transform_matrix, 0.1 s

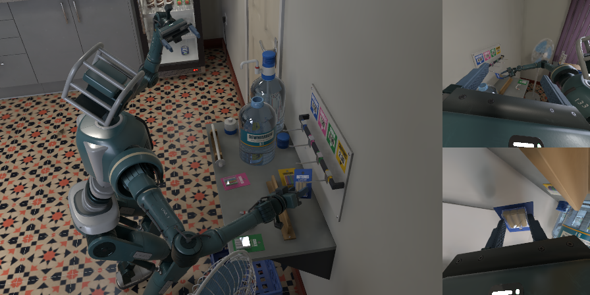R 579 -410 124, 90 35 -27, -44 76 -48, 46. L 397 154 520, 5 -100 -7, -98 -4 -22, 110. Base. Camera -92 -1290 1264, 30 70 -65, 90 -43 -5
right matrix: -0.035 -0.442 0.896 0.579 -0.546 0.760 0.353 -0.410 -0.837 -0.477 -0.268 0.124; gripper: 0.046
left matrix: -0.213 -0.976 0.052 0.397 -0.079 -0.036 -0.996 0.154 0.974 -0.216 -0.069 0.520; gripper: 0.110
base: 0.000 0.000 0.000

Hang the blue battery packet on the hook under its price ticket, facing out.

right matrix: 0.030 -0.305 0.952 0.577 -0.489 0.826 0.281 -0.389 -0.872 -0.474 -0.124 0.138; gripper: 0.044
left matrix: -0.213 -0.976 0.052 0.397 -0.079 -0.036 -0.996 0.155 0.974 -0.216 -0.069 0.520
